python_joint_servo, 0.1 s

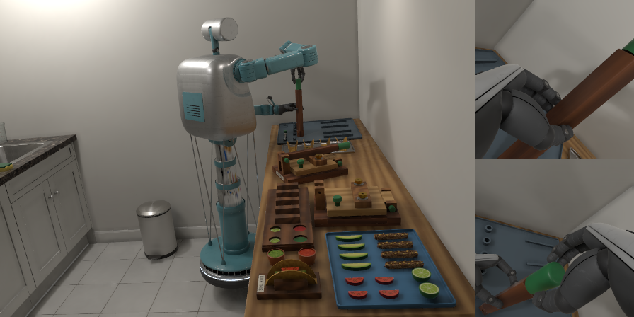R joints 101 40 -89 109 -114 77 -115, 506 -135 344, -2 1 -100, 99 12 -2, 45, tips 15 17 124, 24 77 125, 7 77 125. L joints 30 -1 -35 61 110 -31 -7, 506 -129 176, -15 -99 -2, -99 15 2, 22, tips 16 -27 124, 24 -65 125, 6 -65 125. Torso joints 438. Base. Camera -1403 -1821 734, 60 73 -31, 74 -66 -11
right.servo_j([1.769, 0.698, -1.554, 1.901, -1.983, 1.350, -2.005])
right.gripper.move(0.045)
right.move_thumb(0.015, 0.017, 0.124)
right.move_index(0.024, 0.077, 0.125)
right.move_middle(0.007, 0.077, 0.125)
left.servo_j([0.518, -0.025, -0.616, 1.069, 1.914, -0.533, -0.121])
left.gripper.move(0.022)
left.move_thumb(0.016, -0.027, 0.124)
left.move_index(0.024, -0.065, 0.125)
left.move_middle(0.006, -0.065, 0.125)
torso.move(0.438)
base.move(0.000, 0.000, 0.000)

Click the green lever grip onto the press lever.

right.servo_j([1.743, 0.703, -1.567, 1.914, -2.014, 1.333, -1.988])
left.servo_j([0.519, -0.025, -0.617, 1.069, 1.913, -0.533, -0.119])
left.gripper.move(0.007)
left.move_thumb(0.019, -0.050, 0.117)
left.move_index(0.022, -0.054, 0.122)
left.move_middle(0.006, -0.053, 0.120)
